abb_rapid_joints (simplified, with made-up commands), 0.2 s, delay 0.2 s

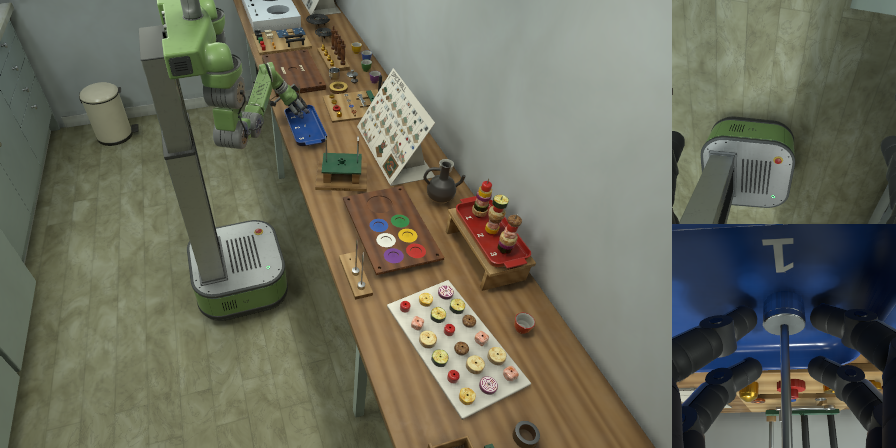R joints -62 -3 58 52 5 -110 6, 432 202 885, 56 -2 -83, 4 100 1, 31, tips 18 -23 147, 18 24 146, -18 23 146, -18 -23 146. L joints 89 27 55 26 129 137 -135, 95 750 934, 0 0 -100, 100 10 0, 126, tips 18 74 147, 18 -74 147, -18 -74 147, -18 74 147. Torso joints 683. Base. Camera 4 -1731 2141, 20 67 -71, 96 -29 0
T_ROB_R: MoveAbsJ [-62.4,-2.8,58.2,52.1,5.3,-110.5,5.6], v10, fine, tool0;
T_ROB_R: g_MoveTo 30.7;
T_ROB_R: Set_thumb [18.4,-23.1,146.5];
T_ROB_R: Set_index [18.4,23.6,146.3];
T_ROB_R: Set_middle [-18.4,23.2,146.4];
T_ROB_R: Set_ring [-18.4,-22.8,146.4];
T_ROB_L: MoveAbsJ [88.5,26.9,54.9,25.6,128.5,136.7,-134.5], v10, fine, tool0;
T_ROB_L: g_MoveTo 126.1;
T_ROB_L: Set_thumb [18.4,74.0,146.6];
T_ROB_L: Set_index [18.4,-74.0,146.6];
T_ROB_L: Set_middle [-18.4,-74.0,146.6];
T_ROB_L: Set_ring [-18.4,74.1,146.5];
Set_torso [683.1];
Set_base [0.0,0.0,0.0];

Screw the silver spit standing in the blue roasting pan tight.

T_ROB_R: MoveAbsJ [-50.3,-16.3,60.3,67.8,25.6,-92.3,-58.9], v400, fine, tool0;
T_ROB_R: g_MoveTo 30.5;
T_ROB_R: Set_thumb [18.4,-22.8,146.5];
T_ROB_R: Set_index [18.4,23.9,146.1];
T_ROB_R: Set_middle [-18.4,23.4,146.5];
T_ROB_R: Set_ring [-18.4,-23.1,146.5];
T_ROB_L: MoveAbsJ [88.5,27.1,54.5,25.6,128.7,136.4,-134.4], v10, fine, tool0;
Set_base [-0.1,0.0,0.0];
